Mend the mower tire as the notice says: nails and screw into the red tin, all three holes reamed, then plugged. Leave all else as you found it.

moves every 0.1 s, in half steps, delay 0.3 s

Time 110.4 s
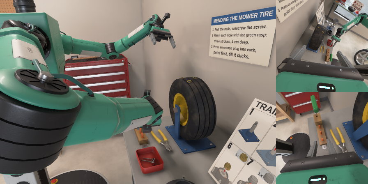C519 R502595410491571570599500513034e466520296 L537515489514559420408477467110e450524559

R496498504
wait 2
R495518512500500502490
R493540522
R492554530e528530528
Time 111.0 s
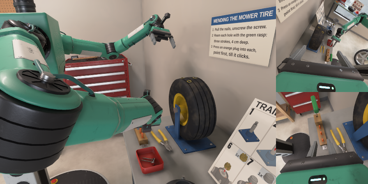C519 R501595411491571570599499513034e467521296 L537515489514559420408477467110e450524559

R492552530
R494542530
R492532526
R495516516
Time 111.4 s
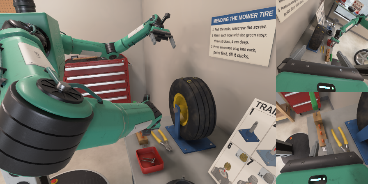C519 R500603414490571570599501514024e470525299 L537515489514559420408477467110e450524559

hold
hold
R498498500
hold
